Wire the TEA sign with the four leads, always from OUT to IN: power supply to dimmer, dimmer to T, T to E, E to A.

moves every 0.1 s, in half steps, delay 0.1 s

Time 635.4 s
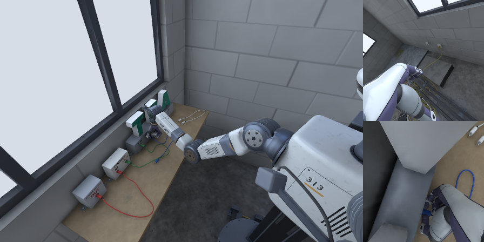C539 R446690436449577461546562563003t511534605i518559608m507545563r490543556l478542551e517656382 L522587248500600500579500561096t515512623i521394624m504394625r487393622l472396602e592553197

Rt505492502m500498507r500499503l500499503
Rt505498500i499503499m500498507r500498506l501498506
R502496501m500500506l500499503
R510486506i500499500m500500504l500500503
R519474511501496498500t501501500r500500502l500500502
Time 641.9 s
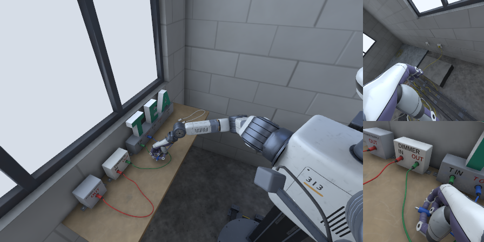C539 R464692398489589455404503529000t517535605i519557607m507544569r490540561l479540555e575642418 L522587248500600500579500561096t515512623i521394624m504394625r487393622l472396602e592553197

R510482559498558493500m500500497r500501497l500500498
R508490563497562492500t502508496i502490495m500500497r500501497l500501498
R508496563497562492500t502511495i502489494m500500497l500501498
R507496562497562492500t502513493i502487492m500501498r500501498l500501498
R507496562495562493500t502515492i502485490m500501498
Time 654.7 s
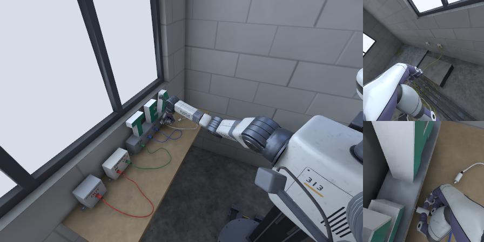C539 R464689472443577473540555573000t517536605i519557608m506545562r490543556l478542551e547645414 L522587248500600500579500561096t515512623i521394624m504394625r487393622l472396602e592553197

R496500502498502499500m500501500
R490500505497502495500t503512493i503488493
R488498505497502495500t503514492i503487492m500500501
R485498505498502493500t504517491i504484490
R482500505498502493500t504519489i504482488
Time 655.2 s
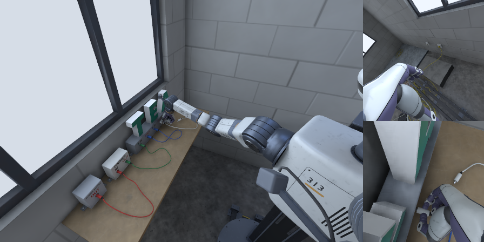C539 R464689472445579472543555571001t516535605i518557607m506546562r490543556l478542551e545643415 L522587248500600500579500561096t515512623i521394624m504394625r487393622l472396602e592553197

R479500508498502496500t505522487i505480486
R481500507498502499500t506524484i505478483
R478498507t507526482i506476481
R474498509
R497504503500500500500
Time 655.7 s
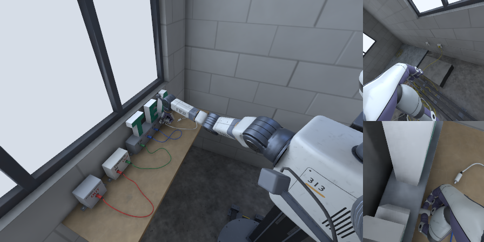C539 R462689473447580472546555570000t514536605i519557607m506546563r490543556l478542551e540640415 L523587247500600500579500561096t515512623i521394624m504394625r487393622l472396602e591553197

hold
R499504502
hold
hold
hold
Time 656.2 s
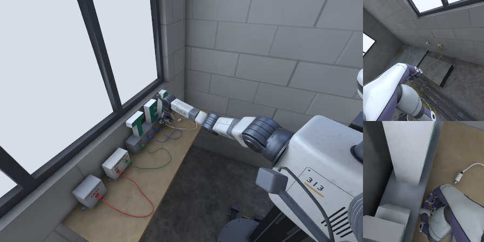C539 R463690473447580472546555570000t514536605i519557607m506546563r490543556l478542551e541641415 L522587248500600500579500561096t515512623i521394624m504394625r487393622l472396602e592553197

R500504500
R501504498t505520487i504481486
R503504500t502507496i502492496
Rt500499500i500501500
Rt500497500i499503500
Rt500495501i499505500
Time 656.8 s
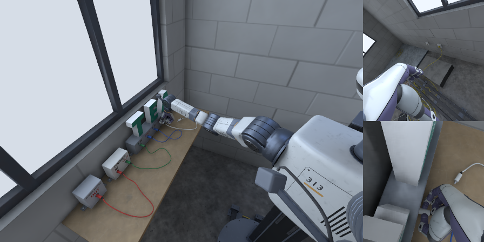C539 R463690473447580472546555570002t514535605i519558608m506546563r490543556l478542551e542641415 L522587248500600500579500561096t515512623i521394624m504394625r487393622l472396602e592553197

Rt501493501i498507500m500499505r500498504l500498504
Rt503493501m500499506r500499504l500499503
Rt503498500i499503500m500500506r500498507l501498506
R502498501t502501500m500500506l501499503
R510488504m500499505r500500504
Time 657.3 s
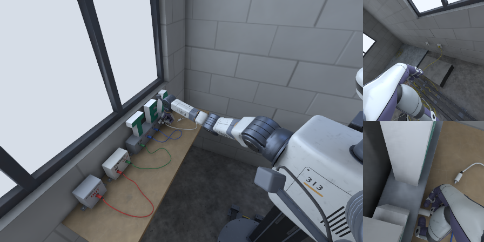C539 R463690473447580472546555570012t517528606i517565608m506545569r490541561l478540555e542641415 L522587248500600500579500561096t515512623i521394624m504394625r487393622l472396602e592553197

R519480509501496498500i500499500m500499504r500500502l500500502
R530482511510478498500r500500502
R536490513518460497500r500500502
R539496513524450497500m500500501r500500502l501500502
R535500512524446500500
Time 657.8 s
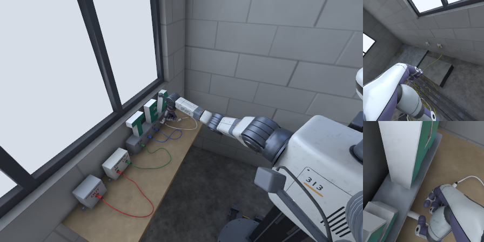C539 R470687475454583470532548582010t517529606i517565608m506544574r490541565l478539558e548642417 L522587248500600500579500561096t515512623i521394624m504394625r487393622l472396602e592553197

R533502511524446503500
R532502509524446505500
R533502511525446508500
R533502511522446511500
R532504509521446513500
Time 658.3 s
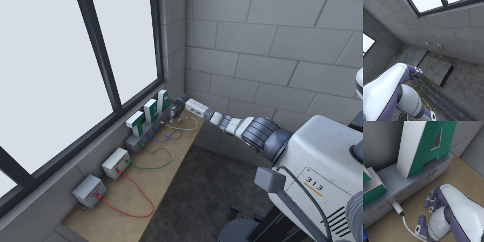C539 R479687478466589469486527595010t517529606i517565608m506543574r490541566l479539559e563644417 L522587248500600500579500561096t515512623i521394624m504394625r487393622l472396602e592553197

R532504509521446516500
R532504509518446519500
R532504509515446519500
R533504511512454516500
R532504509509464514500
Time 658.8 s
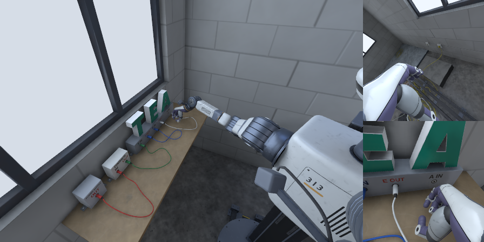C539 R487688480468589468441507580010t517529606i517565608m506543574r490541566l479539559e573645416 L522587248500600500579500561096t515512623i521394624m504394625r487393622l472396602e592553197

R520504504505480507500
R507502501503492503500
hold
R500500500500500500500
B499499500
B492495500
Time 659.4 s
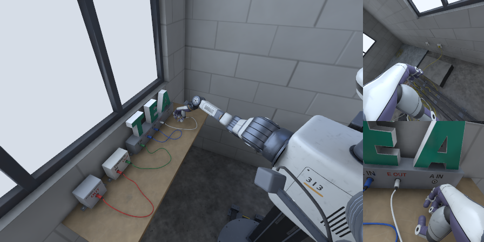C539 R491689481467589467431501572010t517529606i517565608m506543574r490541566l479539559e574645416 L522587248500600500579500561096t515512623i521394624m504394625r487393622l472396602e592553197

B479489500
B469484500
B468483500
B477487500
hold
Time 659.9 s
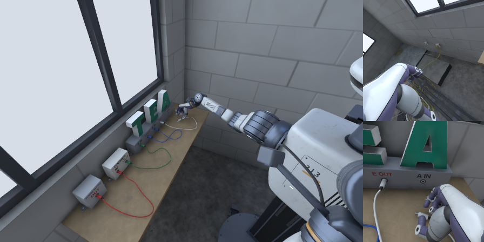C539 R496689493467588467431502572010t517529606i517565608m506543574r490541566l479539559e579645427 L527587259500600500579500561096t515512623i521394624m504394625r487393622l472396602e596553208

hold
hold
hold
hold
hold
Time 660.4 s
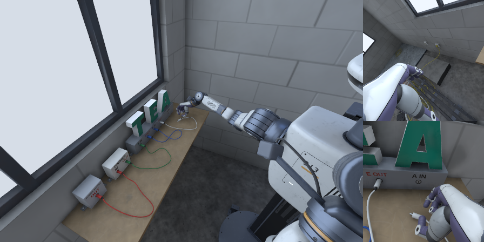C539 R496688494468589467431501572010t517529606i517565608m506543574r490541566l479539559e579645429 L527587260500600500579500561096t515512623i521394624m504394625r487393622l472396602e597553211

hold
hold
hold
hold
R498516499
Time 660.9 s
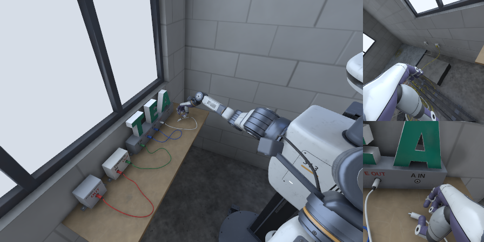C539 R497688495468589467431502572010t517529606i517565608m506543574r490541566l479539559e579645429 L528587261500600500579500561096t515512623i521394624m504394625r487393622l472396602e597553211

R495532496499498502500
R494540492
R491536492
R494532492
R494524495t501505500i501495500
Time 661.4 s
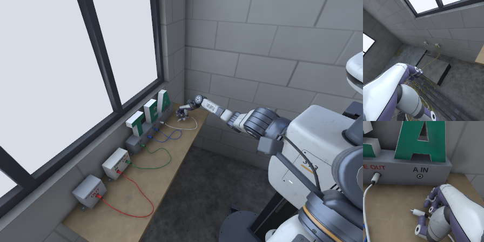C539 R495695493467588466430502571010t517529606i517565608m506543574r490541566l479539559e577647428 L528587261500600500579500561096t515512623i521394624m504394625r487393622l472396602e597553211

R495516496
R497508497t500504500i500495500
Rt500502500i500495500
hold
Rt500498499i500499499
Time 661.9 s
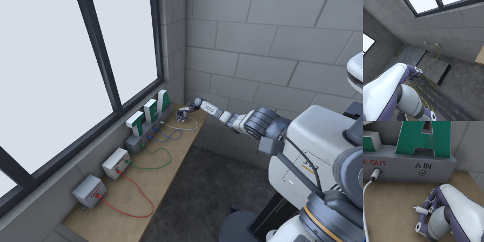C539 R494699493467588466430501571003t518534606i518560608m506543574r490541566l479539559e576649427 L528587261500600500579500561096t515512623i521394624m504394625r487393622l472396602e597553211

R501506498t500501498i500497498m500500498r500500498l500500499
R501504498t501506496i501494496m500500497r500500497l500500497
R501494498t501513494i502488494m500500497
R501484498498502499500t502518490i503484490m500500497r500500497l501500497
R500472500498516499500t502513493i503488493m500500497r500500497l501501498
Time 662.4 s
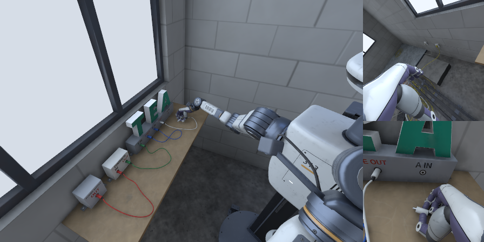C539 R494699492467588466430502571001t518535605i519557606m506544572r490541564l479539557e576649427 L528587261500600500579500561096t515512623i521394624m504394625r487393622l472396602e597553211

R500468500498534496500t501511495i502490495m500500497l501501498
R497470500497548495500t501508497i501492497m500500497r500500497l500501498
R493476502495556493500t501510495i502490495m500500497l500500498
R489480504494558495500t502512493i503488493m500500497r500501497l500500498
R483486504493558496500t502515492i503486492m500500497r500501497l500501498
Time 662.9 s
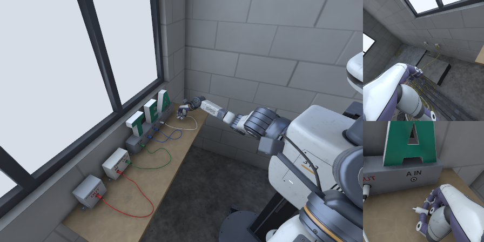C539 R494692493462589475455506589000t518535606i519557607m506544567r490541560l479540554e582650425 L528587261500600500579500561096t515512623i521394624m504394625r487393622l472396602e597553211

R481492507493558496500t502517490i503484490
R476494509493560496500t503518489i504483489m500501498r500501498l500501499
R476496509493560496500t503519488i504482487l500501499
R476498509493558496500t503521488i504480487m500501499
R478502510491558498500i504481487r499501499
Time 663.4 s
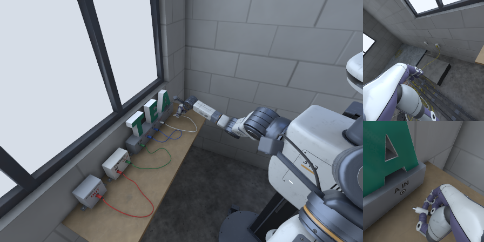C539 R489689495455589491506513599000t518535606i519557607m506544563r490542557l478542551e573654422 L528587261500600500579500561096t515512623i521394624m504394625r487393622l472396602e597553211

R476502509493554499500
R474504509496538499500
R475504510498518499500
R485504508498506499500t502517490i503483489m500500499
R495502503500502500500t502512493i502487492m500501498r500501499l500500499
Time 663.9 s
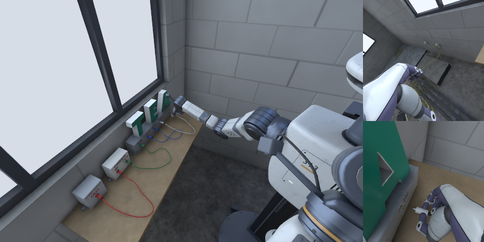C539 R482690498456589504543517589000t518535606i519557608m506545563r489543556l478542551e557653421 L528587261500600500579500561096t515512623i521394624m504394625r487393622l472396602e597553211

Rt502509495i502490494m500501499
hold
Rm500500501
hold
hold
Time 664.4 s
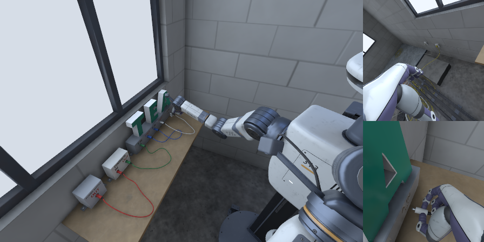C539 R481690498456589505544517588001t518535606i521557608m506546562r490544555l478542550e556653421 L528587261500600500579500561096t515512623i521394624m504394625r487393622l472396602e597553211

hold
R496498502498506499500
R489498504500512497500
R485498505500510497500
R485498505
R486498507
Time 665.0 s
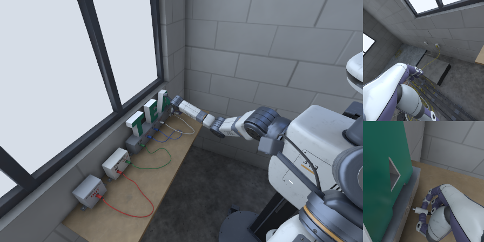C539 R480690499457590507549517586001t518535606i521557608m506546562r490544555l478542550e553652422 L528587261500600500579500561096t515512623i521394624m504394625r487393622l472396602e597553211

R486498507498502499500
hold
Rt503512494i500488493r500500501l501500501
Rt504515492i501486491
Rt504517491i501484490
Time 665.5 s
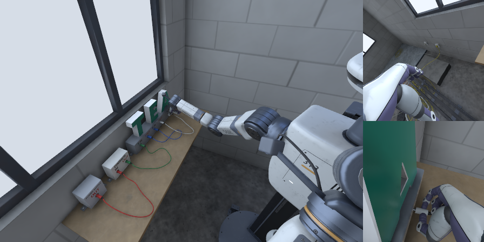C539 R478690500458591506550517585001t517535606i521557608m506546562r490544555l478542550e550650423 L528587261500600500579500561096t515512623i521394624m504394625r487393622l472396602e597553211

Rt504519489i501483488
Rt505521487i504482488
Ri504482487
R497500503t505524484i505479485
R493500505500502497500t506527480i506477481m500499500
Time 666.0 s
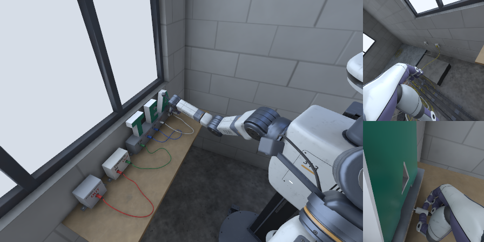C539 R478690500458591506550517585001t517535606i519556608m506546562r490544556l478542551e550650423 L528587261500600500579500561096t515512623i521394624m504394625r487393622l472396602e597553211

R489498506t506528480i506476481
R486498507498504496500
R484498510
R481498510498504496500
R482498508
